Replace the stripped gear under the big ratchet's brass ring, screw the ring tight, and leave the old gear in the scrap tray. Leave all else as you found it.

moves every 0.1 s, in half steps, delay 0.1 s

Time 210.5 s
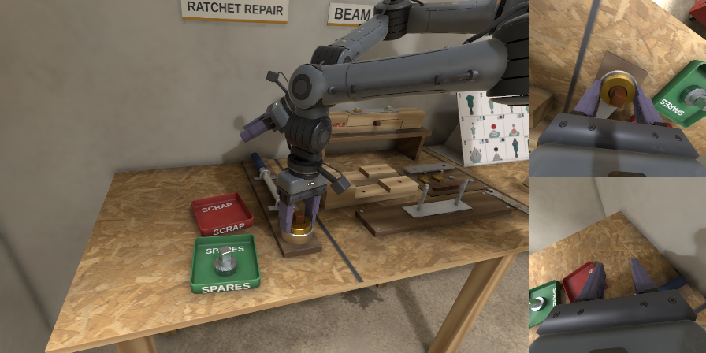C529 R488568431419557509511500599046e590495480 L521599374500600500420500439058e577506333

L504500499500396500500e499498498
L504500499500396500500
L504500501501396498500
L504500501501394498500
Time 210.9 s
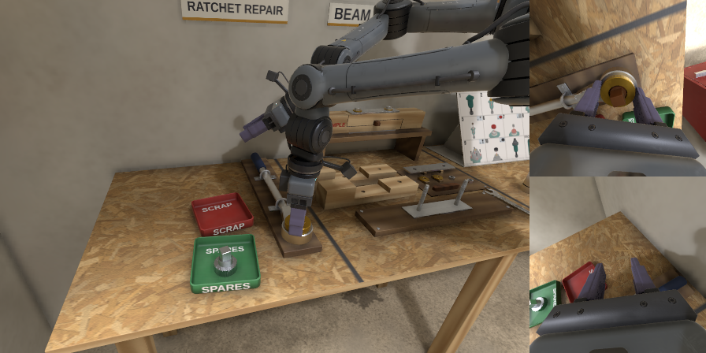C529 R488568430418557509511501599046e590495480 L521599374499600500487500401058e577506333

L504500501501398498500
L504500501501422498500
L504500501501446498500
L504500501500458500500
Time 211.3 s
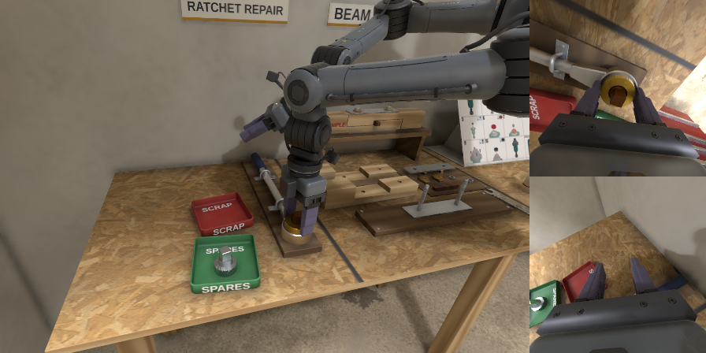C529 R488568430419557509511501599046e590495480 L521599374500600500551500414058e578509334

L504500501502460501500
L501500502502460501500e501520496
L501500502502462501500
L503500503502466499500
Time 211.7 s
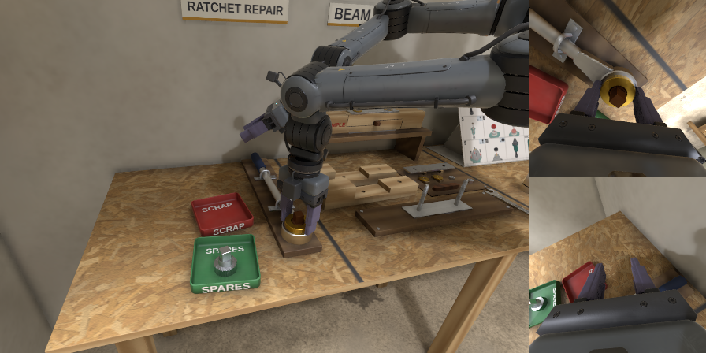C529 R488568430419557509511500599046e590495480 L521599374499600499575500434058e579511334

L503500503502470499500
L503500505502470499500
L503500505502468499500e518556488
L503500505502468499500e523566490
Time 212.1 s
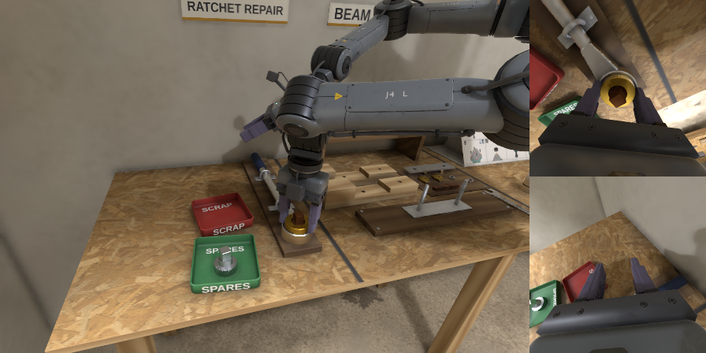C529 R488568430419557508511501599046e590495480 L521599374500600499588500453058e580518333

L503500505502464499500e532572498
L501502504502454501500
L501502502502446501500
L501502502502442501500
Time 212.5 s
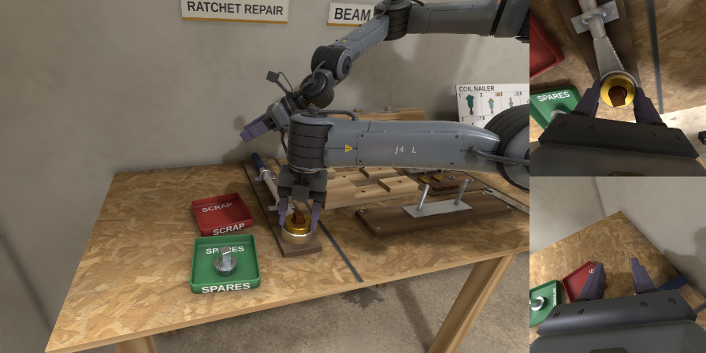C529 R488568430419557508511501599046e590495480 L521598374500600499599500483058e587532333

L502502501502430501500
L502502501502412501500
L502502501500406500500
L502502501500406500500
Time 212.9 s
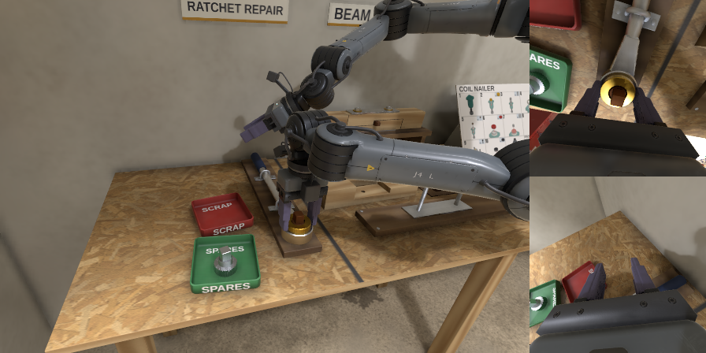C529 R488568431419557509511500599046e590495480 L521598374500600500591500541058e598546337

L502502501502408501500
L502502501500410500500
L502502501500414500511
L502502501500434500500
